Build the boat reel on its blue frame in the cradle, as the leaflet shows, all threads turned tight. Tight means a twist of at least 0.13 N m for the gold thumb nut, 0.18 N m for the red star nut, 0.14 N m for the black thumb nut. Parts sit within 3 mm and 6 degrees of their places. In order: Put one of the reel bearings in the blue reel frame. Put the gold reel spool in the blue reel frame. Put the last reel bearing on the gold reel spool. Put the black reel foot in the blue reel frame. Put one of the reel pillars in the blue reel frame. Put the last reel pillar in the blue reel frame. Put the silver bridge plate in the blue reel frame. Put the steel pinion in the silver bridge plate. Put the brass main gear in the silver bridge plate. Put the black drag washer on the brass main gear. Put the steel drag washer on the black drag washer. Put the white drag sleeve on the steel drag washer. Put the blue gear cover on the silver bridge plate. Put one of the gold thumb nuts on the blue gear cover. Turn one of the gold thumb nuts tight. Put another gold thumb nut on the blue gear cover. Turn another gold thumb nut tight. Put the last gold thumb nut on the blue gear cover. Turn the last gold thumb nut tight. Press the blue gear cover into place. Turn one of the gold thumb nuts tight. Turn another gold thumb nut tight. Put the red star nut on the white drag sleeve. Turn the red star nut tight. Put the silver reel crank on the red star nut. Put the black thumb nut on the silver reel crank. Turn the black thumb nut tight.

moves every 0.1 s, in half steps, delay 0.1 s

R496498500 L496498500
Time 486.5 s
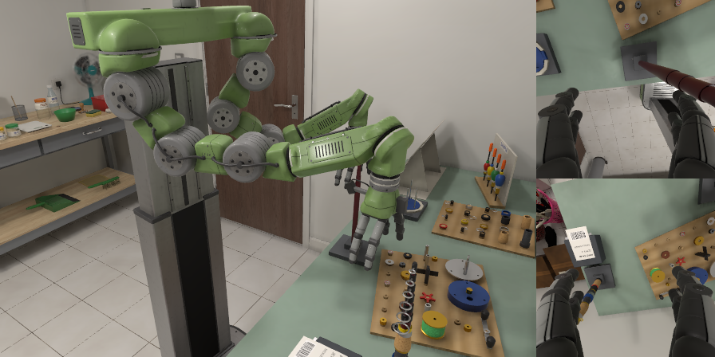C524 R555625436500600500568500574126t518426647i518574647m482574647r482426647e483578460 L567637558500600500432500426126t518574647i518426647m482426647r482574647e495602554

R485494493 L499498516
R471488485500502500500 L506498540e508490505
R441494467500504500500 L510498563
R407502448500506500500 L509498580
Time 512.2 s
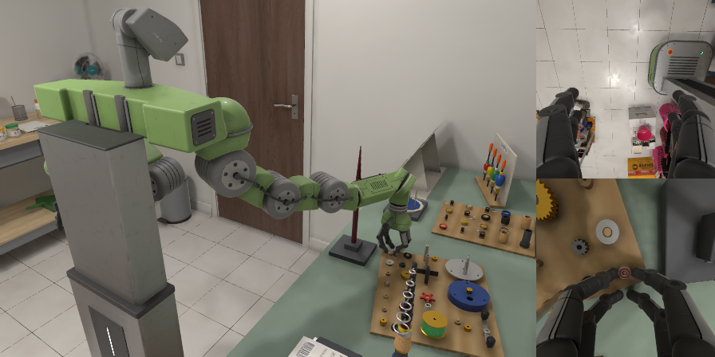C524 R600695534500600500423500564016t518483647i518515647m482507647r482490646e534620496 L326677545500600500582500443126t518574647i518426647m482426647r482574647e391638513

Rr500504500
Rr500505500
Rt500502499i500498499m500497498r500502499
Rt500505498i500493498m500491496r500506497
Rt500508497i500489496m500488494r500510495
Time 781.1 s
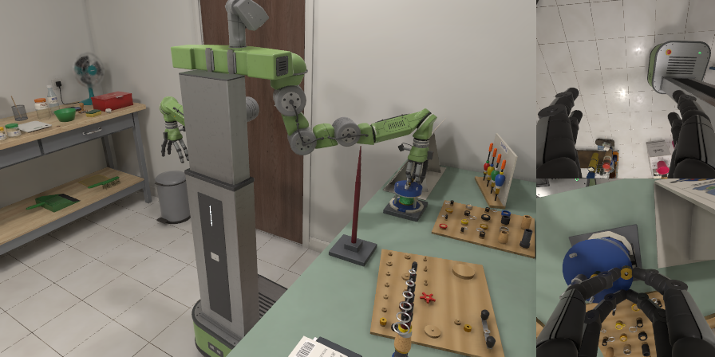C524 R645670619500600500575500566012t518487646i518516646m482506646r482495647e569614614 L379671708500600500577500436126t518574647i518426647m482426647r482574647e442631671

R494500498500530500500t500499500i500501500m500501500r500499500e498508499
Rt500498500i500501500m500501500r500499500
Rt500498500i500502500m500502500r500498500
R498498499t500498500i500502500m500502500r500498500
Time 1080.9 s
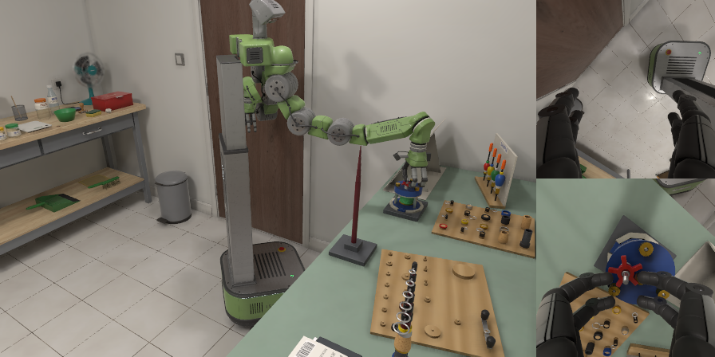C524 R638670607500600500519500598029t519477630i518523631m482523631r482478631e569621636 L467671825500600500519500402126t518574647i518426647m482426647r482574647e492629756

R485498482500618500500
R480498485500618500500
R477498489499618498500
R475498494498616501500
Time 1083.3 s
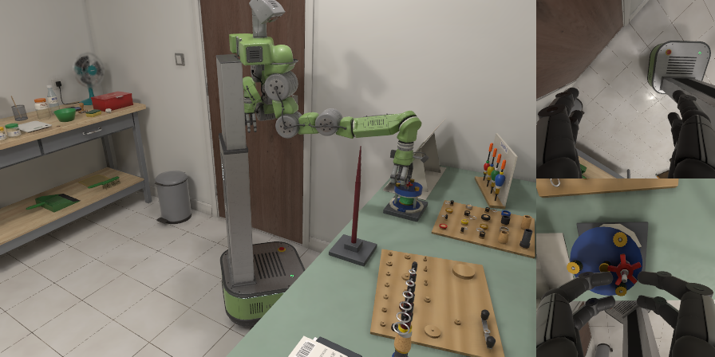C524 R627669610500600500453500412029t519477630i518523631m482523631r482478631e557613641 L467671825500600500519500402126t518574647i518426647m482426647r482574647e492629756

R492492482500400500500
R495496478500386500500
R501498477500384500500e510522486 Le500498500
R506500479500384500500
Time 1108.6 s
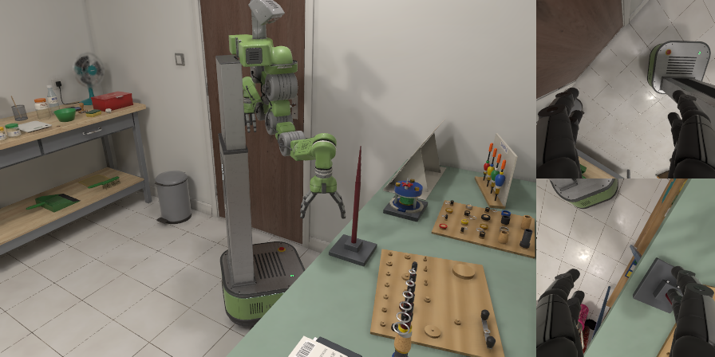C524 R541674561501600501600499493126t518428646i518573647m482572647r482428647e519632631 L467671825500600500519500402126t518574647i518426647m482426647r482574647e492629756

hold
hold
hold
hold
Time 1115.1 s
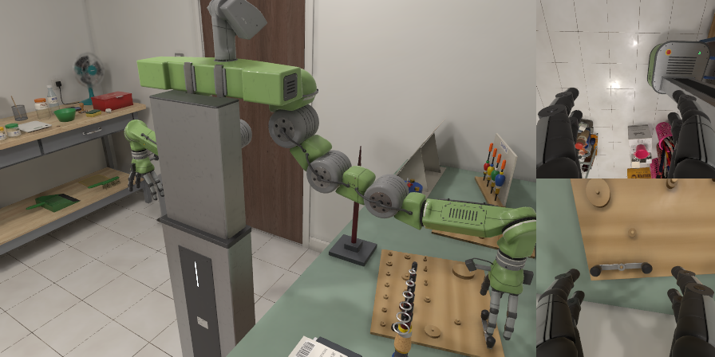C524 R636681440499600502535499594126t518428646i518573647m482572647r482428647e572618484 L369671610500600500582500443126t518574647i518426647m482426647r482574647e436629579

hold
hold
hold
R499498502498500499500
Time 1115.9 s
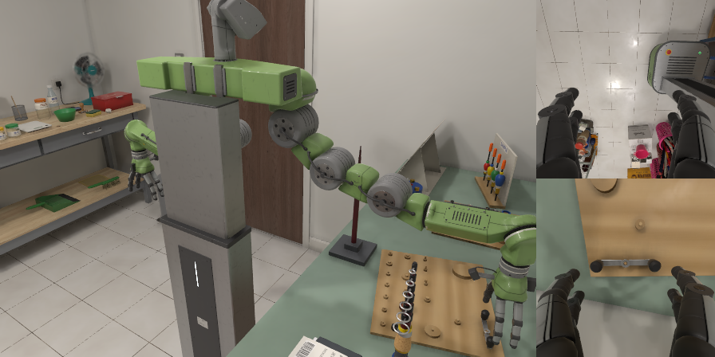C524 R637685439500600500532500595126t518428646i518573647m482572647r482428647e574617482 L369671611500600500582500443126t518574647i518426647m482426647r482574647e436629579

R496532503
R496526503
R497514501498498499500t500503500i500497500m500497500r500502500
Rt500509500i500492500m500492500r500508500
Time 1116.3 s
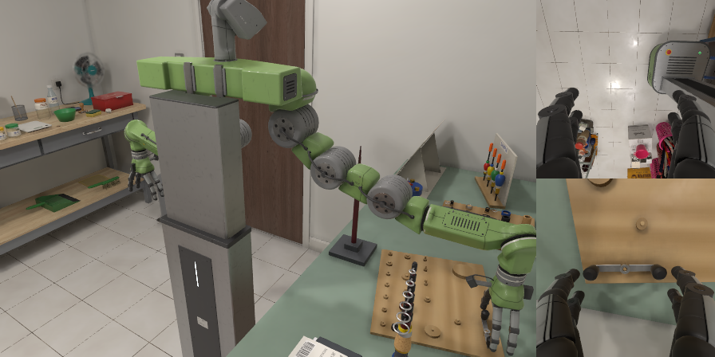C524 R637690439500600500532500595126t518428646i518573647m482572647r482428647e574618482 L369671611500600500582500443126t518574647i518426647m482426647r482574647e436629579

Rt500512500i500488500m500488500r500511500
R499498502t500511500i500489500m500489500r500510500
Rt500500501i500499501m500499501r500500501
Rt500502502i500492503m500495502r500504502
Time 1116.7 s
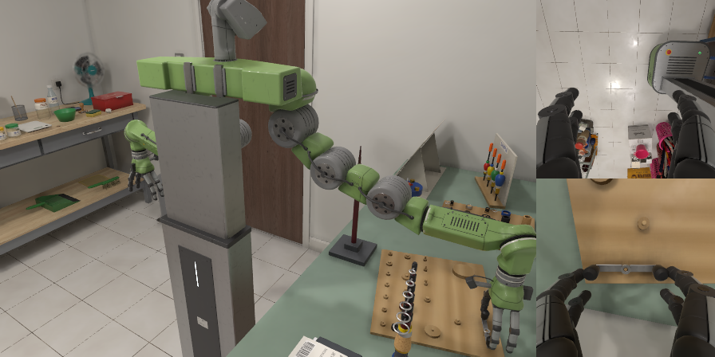C524 R637691439500600499531501595111t518437646i518564646m482560647r482439647e574618483 L369671611500600500582500443126t518574647i518426647m482426647r482574647e436629579

Rt500507503i500484504m500489503r500512503
Rt500510502i500482503m500484502r500516502
Rt500513501i500481501m500485500r500515500
Rt500514501i500481501m500490499r500510499
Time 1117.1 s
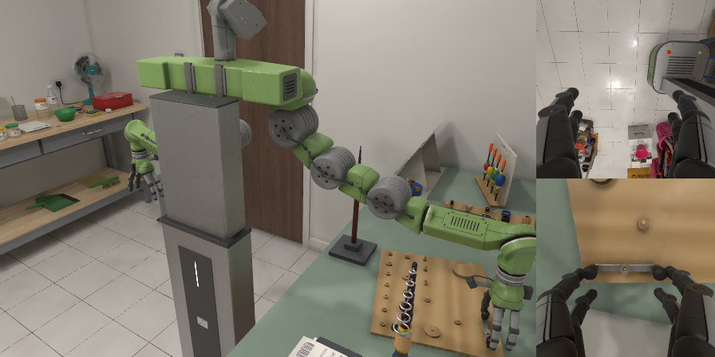C524 R637690439500600499531501595110t518436648i518562648m482549650r482449650e574618483 L369671611500600500582500443126t518574647i518426647m482426647r482574647e436629579

Rt500515501i500481501m500494499r500506499
Ri500480501
Rt500510501i500483502m500503500r500497500
Rt500507501i500487502m500508500r500492500
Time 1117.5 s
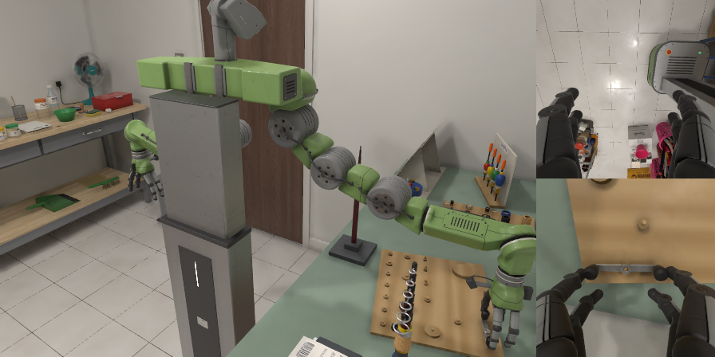C524 R637691439500600499531501595110t518438647i518563647m482542649r482457649e574618483 L369671610500600500582500443126t518574647i518426647m482426647r482574647e436629579

Rt500505501i500490502m500511500r500489500
R496498503t500504501i500492501m500510499r500490499
Rt500503501i500494501m500508499r500492499
Ri500495501m500506499r500494499
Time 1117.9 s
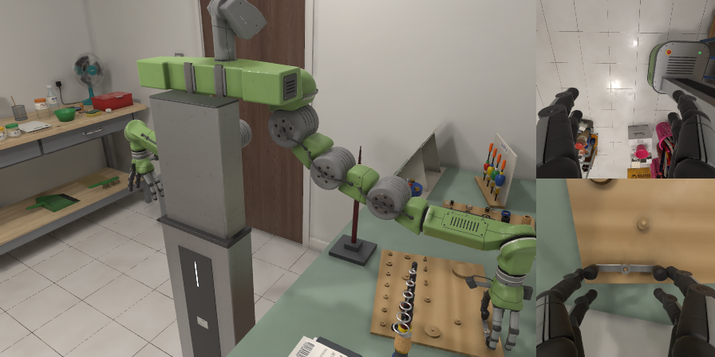C524 R637691439500600499531500595111t518436647i518563647m482552648r482446649e574618483 L369671611500600500582500443126t518574647i518426647m482426647r482574647e436629579

Rt500506501i500493501m500502500r500498500
Rt500510502i500487502m500494501r500506501
Rt500514502i500480502m500486501r500514501
R497486501i500479502m500486500
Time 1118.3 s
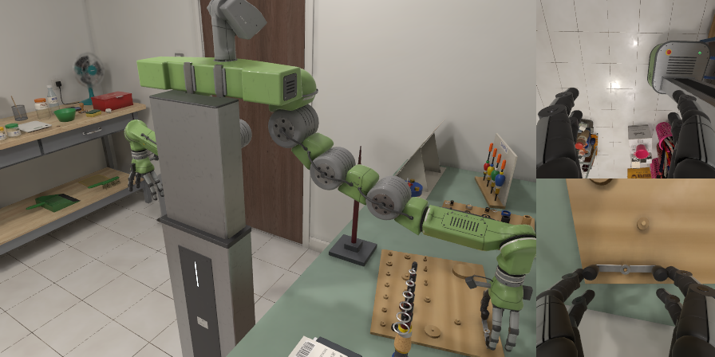C524 R637691439500600499531501595110t518437647i518563647m482553648r482445649e573619483 L369671611500600500582500443126t518574647i518426647m482426647r482574647e436629579

R497468501t500517501i500476501m500488499r500512499
R491452509
R480448523500498500500t500512501i500482502m500502500r500499500
R459454547502492501500t500509501i500485502m500508500r500493500
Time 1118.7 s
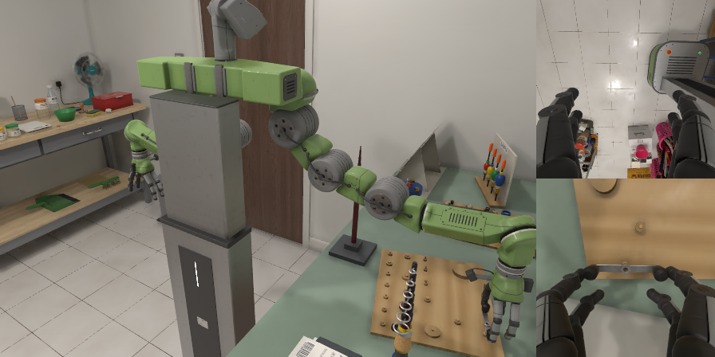C524 R636684440501600499531501595109t518438647i518563646m482540648r482459648e572619484 L369671610500600500582500443126t518574647i518426647m482426647r482574647e436629579

R436462571502486501500t500507501i500487502m500510500r500490500e442562550
R415470592502484501500t500506501i500490502m500510500r500489499
R402474604501482503500t500506501i500491501m500508499r500491499
R401476607501480503500t500505501i500492501m500506499
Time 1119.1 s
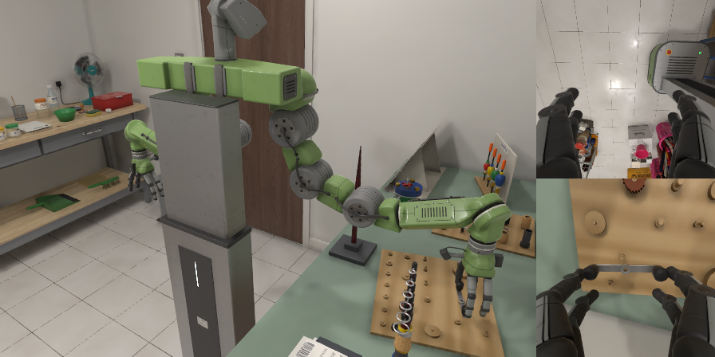C524 R619676458501600499520501598111t518437646i518564646m482551648r482447648e555633498 L369671611500600500582500443126t518574647i518426647m482426647r482574647e436629579

R404480605501482503500i500492501m500504499r500496499
R420486590503484504500i500493501m500503499r500497499
R443498561503488504500t500504501
R467508535t500506501i500490502m500499501r500501501
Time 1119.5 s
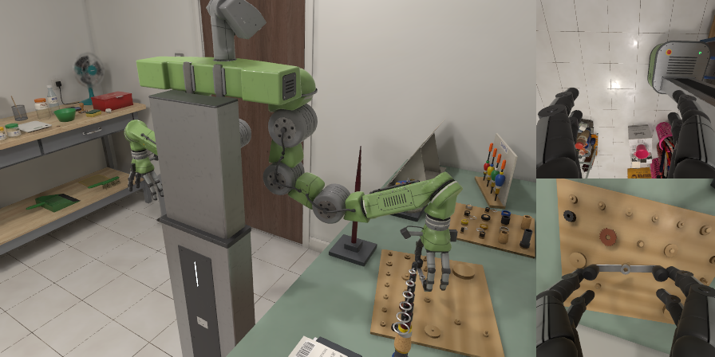C524 R604673474501600498509502600111t518437646i518564646m482555647r482443647e541636509 L369671611500600500582500443126t518574647i518426647m482426647r482574647e436629579

R486508515t500510501i500484502m500492501r500508501
Rt500515501i500478502m500486501r500514501
R500500500502498501500t500516501i500476502m500485500r500515500
Rt500514501i500478502m500491500r500509500
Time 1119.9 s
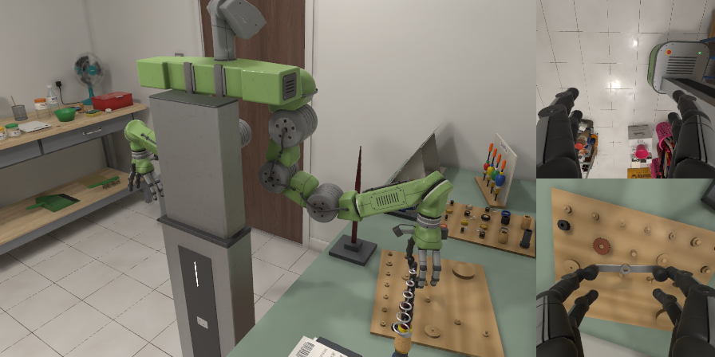C524 R601674477500600499508501600109t518437646i518563646m482547648r482452648e537637512 L369671611500600500582500443126t518574647i518426647m482426647r482574647e436629579

R498498499502500501500t500511501i500482502m500501500r500499500
Rt500508501i500485502m500507500r500493500e491468505
Rt500507501i500488502m500510500r500490500e490470506
R499500502t500506502i500490502m500509500r500491500
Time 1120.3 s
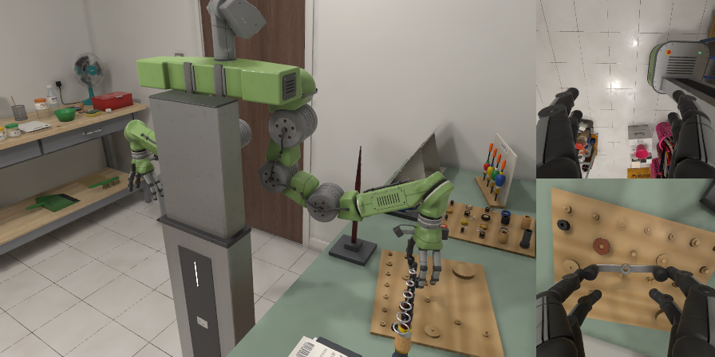C524 R601674477500600500508500600110t518437646i518563646m482547648r482452648e537636512 L369671611500600500582500443126t518574647i518426647m482426647r482574647e436629579

Ri500491502m500507500r500493500
Rt500505501i500492501m500505499r500495499
R500500500i500493501m500504499r500496499
R500502500
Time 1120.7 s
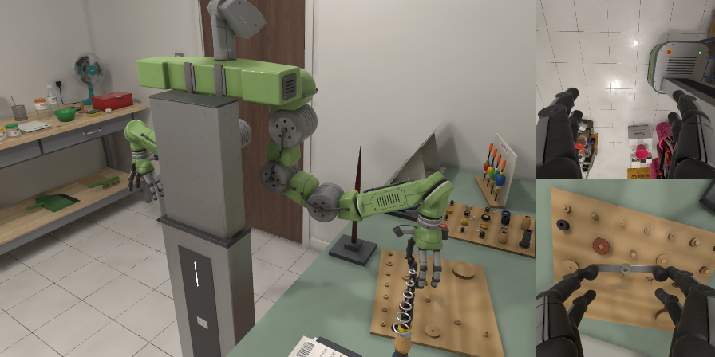C524 R601674477500600500508500600111t518437646i518564646m482553647r482445648e537636512 L369671611500600500582500443126t518574647i518426647m482426647r482574647e436629579

Rt500504501m500503500r500498500
Rt500506501i500490502m500499500r500501500e488472505
Rt500509502i500486502m500494501r500506501e488472505
Rt500514502i500480502m500487501r500512501
Rt500515502i500478502m500487501r500513501
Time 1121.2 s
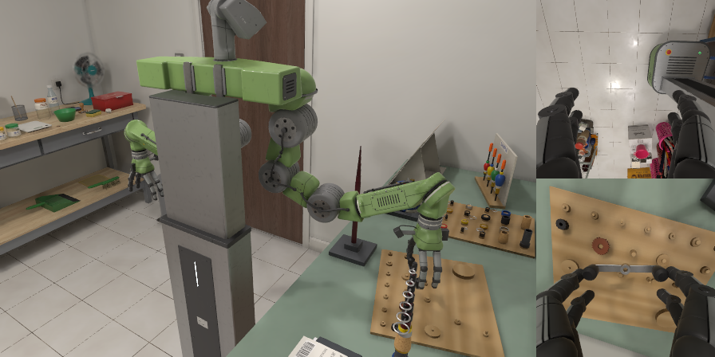C524 R601674477500600500508500600110t518437646i518563646m482553647r482446648e537637512 L369671611500600500582500443126t518574647i518426647m482426647r482574647e436629579

Rt500514501
Rt500511501i500483502m500501500r500501500 B500504500
Rt500508501i500486502m500506500r500494500 B500511500
R496496503498500499500t500507501i500488502m500509499r500491499 B500521500
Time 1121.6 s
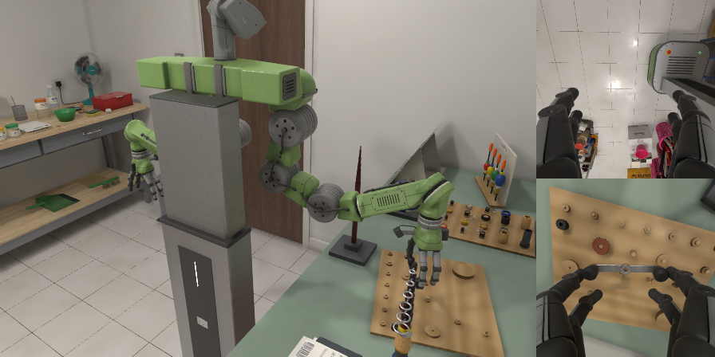C524 R601675478500600500508500600110t518437646i518563646m482544648r482455648e536637513 L369671611500600500582500443126t518574647i518426647m482426647r482574647e434629580

Rt500506501i500490502m500508499r500491499 B500530500
Rt500505501i500492501m500506499r500493499 B500539500
Rm500505500 B500546500
Ri500493502m500504500r500496500 B500552500
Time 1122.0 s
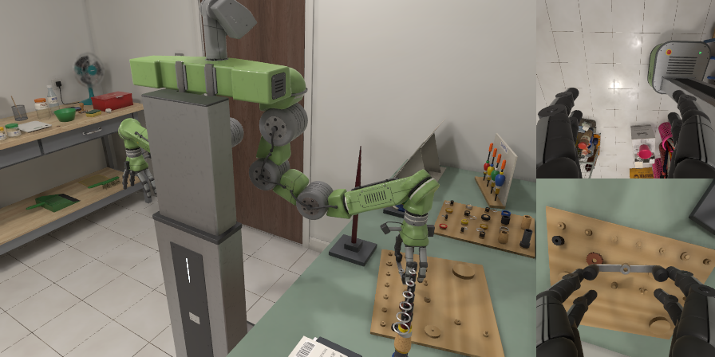C524 R592674484500600499508501600111t518437646i518563646m482552647r482446648e527637519 L360671617500600500582500443126t518574647i518426647m482426647r482574647e426629586

Rt500505501 B500558501
Rt500504501 B500563501
Rt500507501i500488501m500497500r500504500 B500566500
Rt500512502i500482502m500490501r500510501 B500568500
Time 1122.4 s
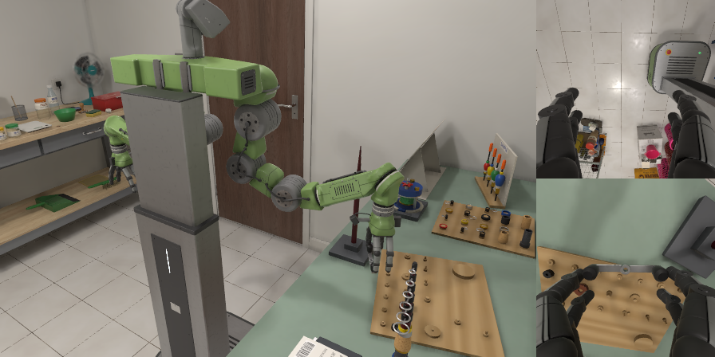C524 R570675500500600500508500600111t518436646i518563646m482555647r482443648e502637536 L337671632500600500582500443126t518574647i518426647m482426647r482574647e401629603

R497498501t500517502i500476502m500484501r500517501 B499570500
B499571501
Rt500513502i500480502m500495500r500505500 B500569500
Rt500510502i500484502m500504500r500496500 B500566500
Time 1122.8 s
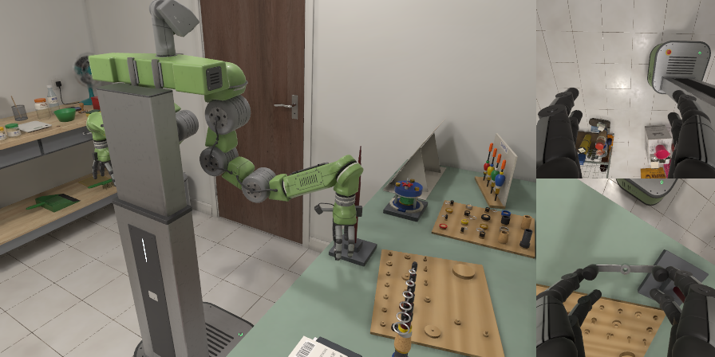C524 R548674514500600499508501600109t518437646i518562646m482543648r482456648e484637548 L316671647500600500582500443126t518574647i518426647m482426647r482574647e383629615

Rt500508501i500487502m500509500r500491500 B500562500
Rt500507501i500490502m500510500r500490500 B500558501
Rt500507501i500491501m500508499r500491499 B500552501
Rt500506501i500492501m500506499r500493499 B500545500
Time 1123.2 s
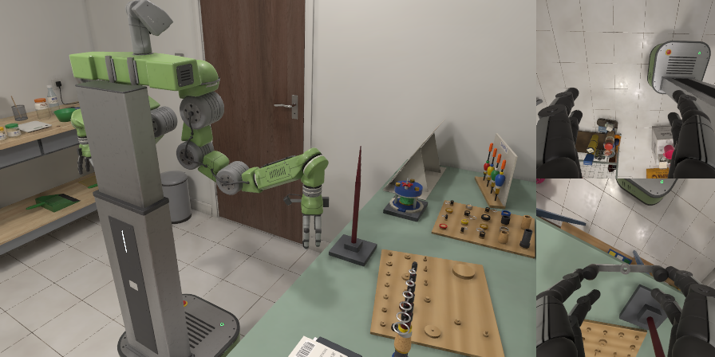C524 R526674529500600499507501600110t518436646i518563646m482548648r482451649e462637564 L294671662500600500582500443126t518574647i518426647m482426647r482574647e361629630

Rt500505501i500492501m500504499r500495499 B500538500
Ri500492501m500503499 B500530500
R504502497i500493501m500503499r500497499 B500521500
Ri500491502m500501500r500500499 B500511500
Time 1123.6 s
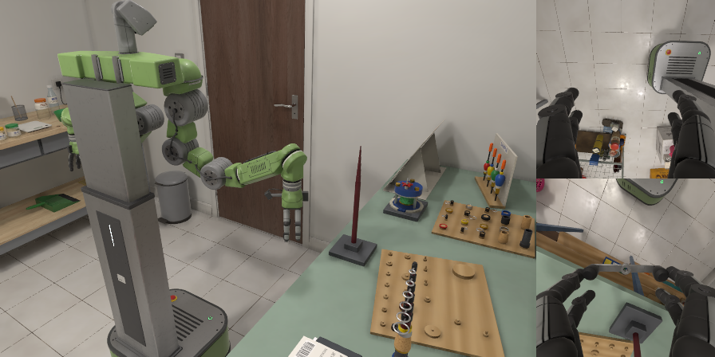C524 R512674539501600499507501600111t518437646i518563646m482554647r482444648e448637573 L280671671500600500582500443126t518574647i518426647m482426647r482574647e347629639

Rt500510501i500486502m500494500r500506500 B501503500
Rt500514501i500479502m500487501r500513501 B506498500
Rt500515501i500477502m500485500r500514501 B514496500
Rt500512502i500480502m500493501r500507501 B523494500
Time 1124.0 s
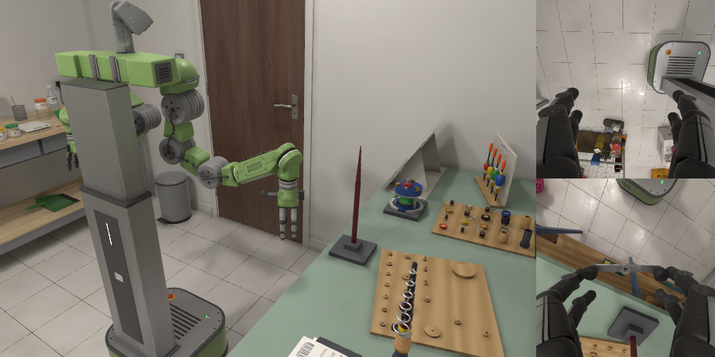C524 R511674541500600500507500600109t518438646i518563646m482548647r482451648e448637576 L279671673500600500582500443126t518574647i518426647m482426647r482574647e347629643

Rt500509501i500484502m500502500r500498500 B531492500
Rt500507501i500487502m500508500r500492500 B539490500
Rt500507501i500490502m500509500r500491500 B545489500
Rt500506502i500491502m500508500r500492500 B551487500
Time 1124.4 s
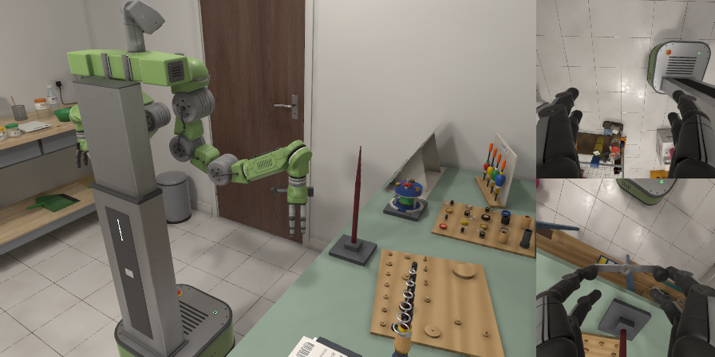C524 R522674550500600499507500600110t518437646i518563646m482547648r482451648e460637587 L290671683500600500582500443126t518574647i518426647m482426647r482574647e359629653

Rt500505501i500492501r500494499 B555485499
Rm500504499 B560483499
Ri500493501m500503499r500497499 B563483500
Rt500504501 B566483500
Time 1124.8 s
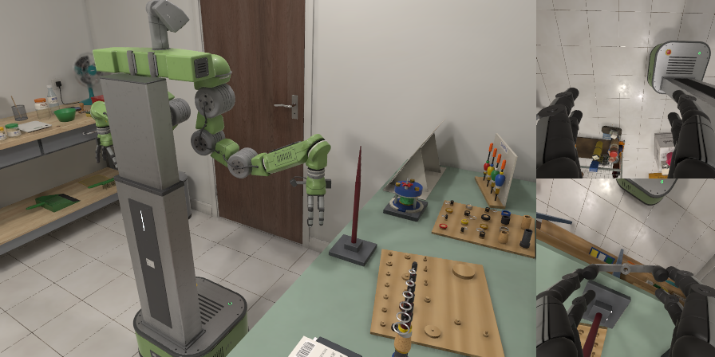C524 R541674566500600500508500600111t518437646i518563646m482554647r482444647e479637603 L308671699500600500582500443126t518574647i518426647m482426647r482574647e378629669

Rt500506501i500491502m500499500r500501500 B567482500
Rt500509502i500486503m500494501r500506501 B567482499
Rt500513502i500481502m500488501r500512501 B567482500
Rt500516502i500477502m500485501r500515501 B565483500
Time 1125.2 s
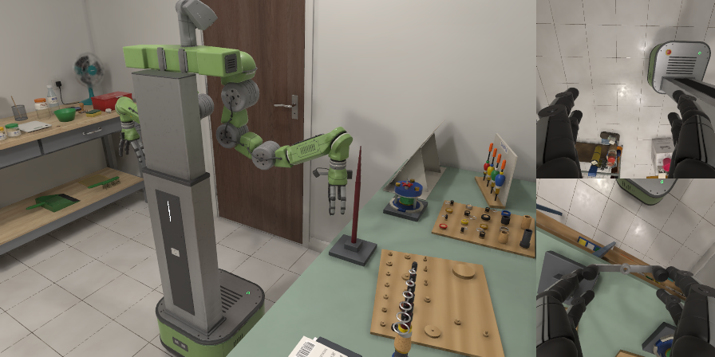C524 R560674583500600499508501600110t518437646i518563646m482554647r482444647e496637617 L328671716500600500582500443126t518574647i518426647m482426647r482574647e395629684

Rm500490500r500511500 B562484500
Rt500512501i500483502m500499500r500501500 B558485499
Rt500509501i500486502m500507500r500493500 B553486499
Rt500507501i500488502m500510500r500490500 B547487500
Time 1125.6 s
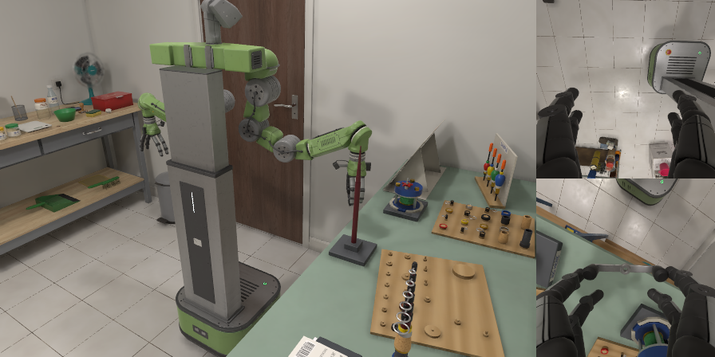C524 R581675600500600499508501600109t518437646i518563646m482541648r482457648e516637635 L349671733500600500582500443126t518574647i518426647m482426647r482574647e415629701

Rt500506501i500490501m500509499r500491499 B541489500
Rt500506501i500491501m500507499r500493499 B534491500
Rt500505501i500492501m500505499r500495499 B527493500
Ri500493502m500504500r500496500 B519495500
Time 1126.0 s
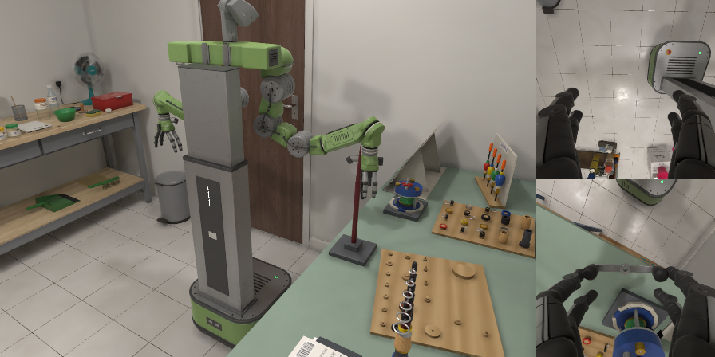C524 R595675612500600499508501600111t518437646i518563646m482552647r482447648e530637646 L363671745500600500582500443126t518574647i518426647m482426647r482574647e429629713

Rm500503500r500497500 B510497500
Rt500504501i500493501
Rt500506501i500490501m500498500r500501500
Rt500511502i500484502m500492501r500508501
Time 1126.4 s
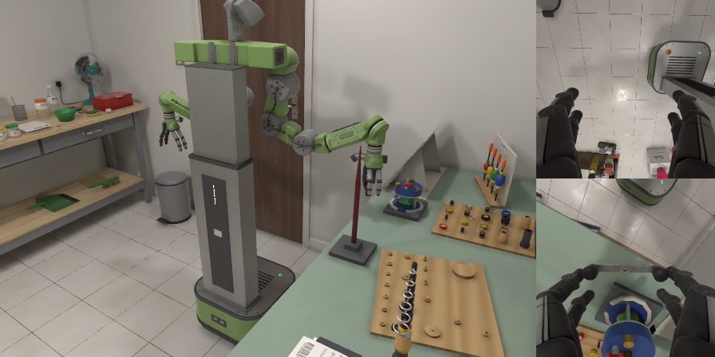C524 R599674615500600499508501600111t518436646i518563646m482555647r482443647e534637650 L367671749500600500582500443126t518574647i518426647m482426647r482574647e433629717

Rt500516502i500478502m500485501r500515501
Rt500517502i500477502m500485500r500515501
Rt500515501i500478502m500491500r500509500
Rt500511501i500483502m500502500r500499500
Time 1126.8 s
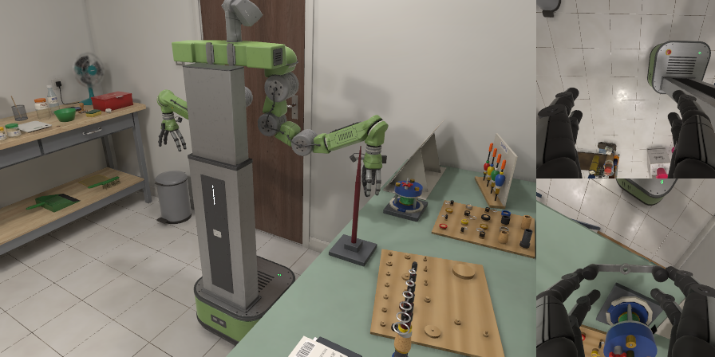C524 R598674615500600499508500600109t518437646i518563646m482544648r482455648e534637650 L366671748500600500582500443126t518574647i518426647m482426647r482574647e433629717

Rt500508501i500486502m500508500r500492500
Rt500507501i500488502m500510500r500490500
Rt500506501i500490501m500509499r500491499
R500496500t500506501i500492501m500507499r500493499
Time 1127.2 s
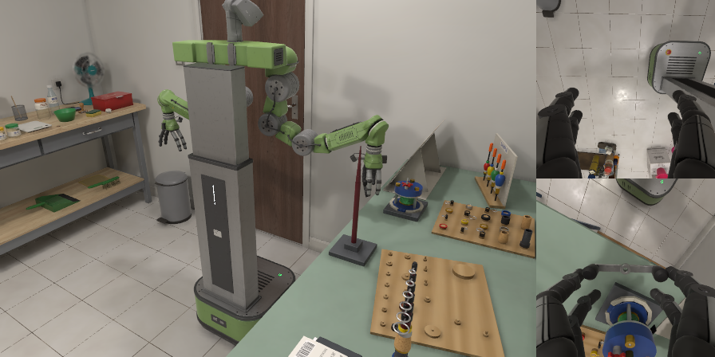C524 R599674615500600499508501600110t518437646i518563646m482547648r482452649e534637650 L367671748500600500582500443126t518574647i518426647m482426647r482574647e433629717

R517470497500506500500t500505501m500505499r500494499
R538440490500516500500i500493501m500504499
R575416479500532500500m500503500
R608408470500544500500t500504501m500503500r500498500
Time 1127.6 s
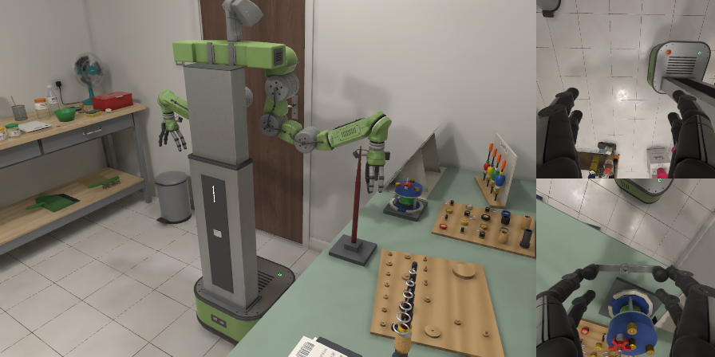C524 R604667614500600499516501599111t518436646i518563646m482554647r482444647e542627646 L366671749500600500582500443126t518574647i518426647m482426647r482574647e433629717

R623416467500550500500t500505501m500501500r500499500
R625436468501550498500t500508501i500488502m500496500r500504500
R604466473499544497500t500513502i500483503m500489501r500511501
R572496480499530497500t500517502i500477503m500484501r500516501
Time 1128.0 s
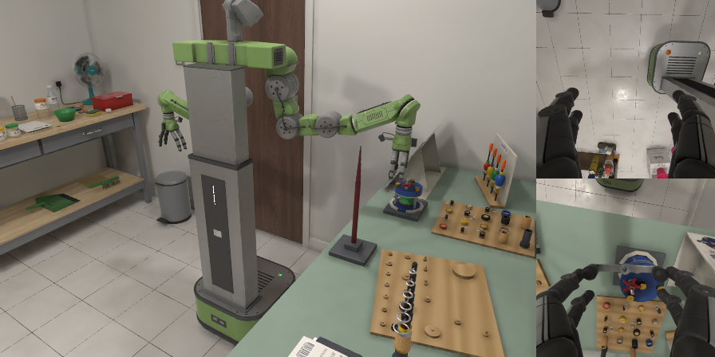C524 R626653608499600500545500589111t518436646i518563646m482555647r482443647e560612639 L367671748500600500582500443126t518574647i518426647m482426647r482574647e433629717

R538512490499518497500t500516502i500477502
R513512495t500512501i500481502m500496500r500503500
R500508500t500509501i500485502m500505500r500495500
Rt500507501i500487502m500509500r500491500
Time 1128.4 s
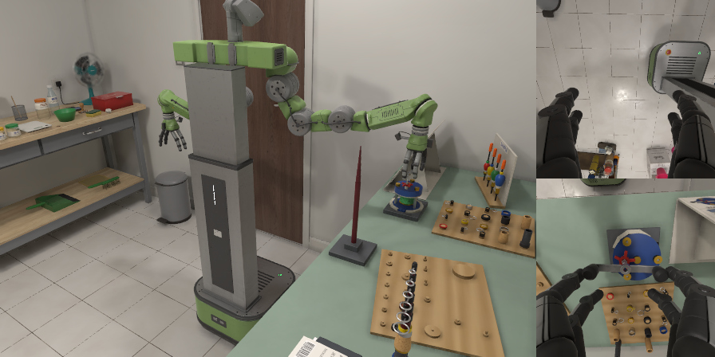C524 R637653605499600500558500582109t518438646i518563646m482541648r482457648e569608636 L367671748500600500582500443126t518574647i518426647m482426647r482574647e433629717

Rt500506501i500489501m500510499r500491499e491478505
Rt500506501i500491501m500508499r500492499e494478504 Le501502498
Rt500505501i500492501m500506499r500494499
Ri500493501m500504500r500495499
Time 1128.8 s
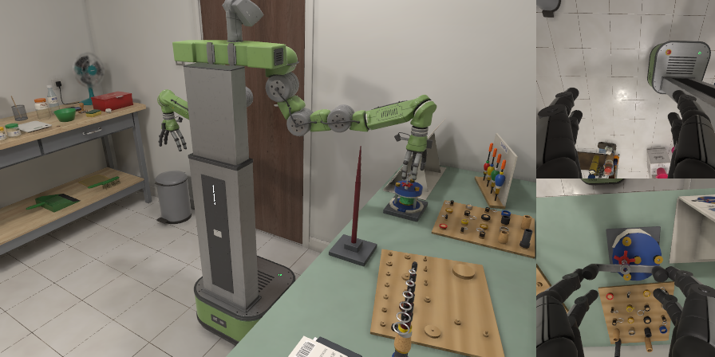C524 R637654605500600500558500582110t518436646i518563646m482551647r482448648e568607636 L367671748500600500582500443126t518574647i518426647m482426647r482574647e433629717

Rm500503500
Rt500504501r500497500
Ri500494501m500502500
R498496499t500508502i500489502m500496501r500504501
Rt500513502i500483502m500490501r500511501
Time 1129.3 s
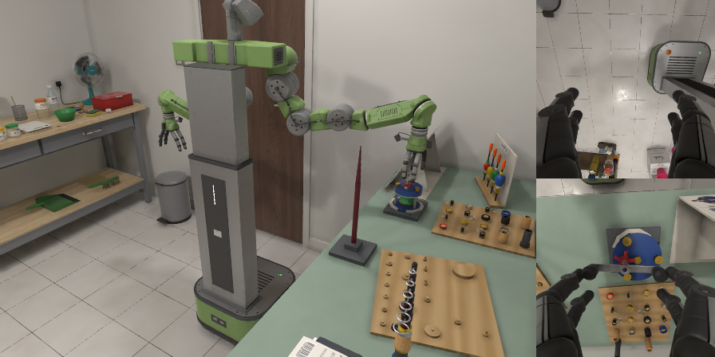C524 R637654605500600500558500582111t518436646i518563646m482555647r482442647e568606636 L367671748500600500582500443126t518574647i518426647m482426647r482574647e433629717

Rt500516502i500477503m500484501r500517501
Rt500516501i500476502m500486500
hold
R497498501500498500500t500511501i500483502m500503500r500497500
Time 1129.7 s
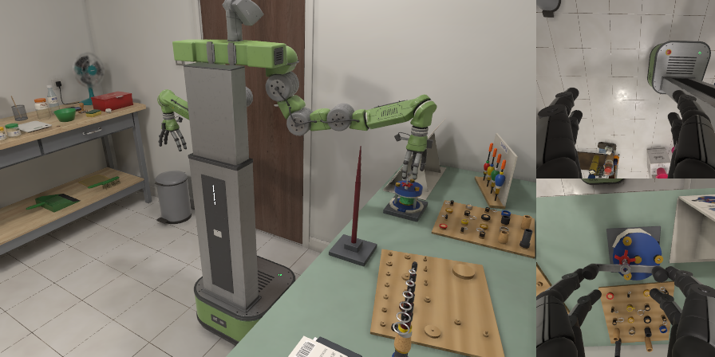C524 R637654605500600500558500582109t518438646i518563646m482543648r482456648e568606636 L367671748500600500582500443126t518574647i518426647m482426647r482574647e433629717

R496502500500494500500t500509501i500486502m500508500r500492500
R495508502500490500500t500508501i500488501m500510499r500490499
R496512500t500507501i500489501m500508499r500492499
R497510501i500490501m500507499r500494499
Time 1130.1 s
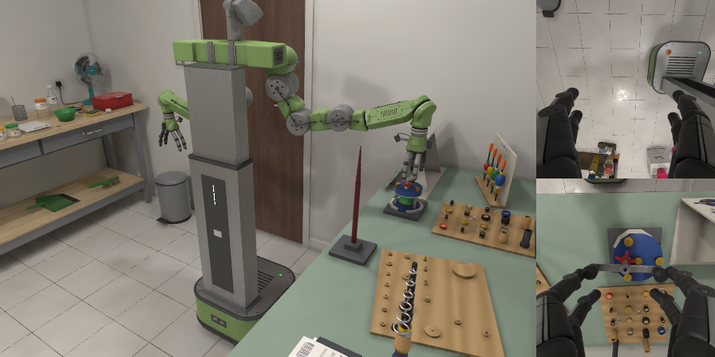C524 R636655605500600500555500584110t518437646i518563646m482546648r482452648e568607636 L367671748500600500582500443126t518574647i518426647m482426647r482574647e433629717

R497508501t500506501i500490502r500495499
R499506502i500491502m500504500
Rr500497500
Rt500505501m500502500r500498500
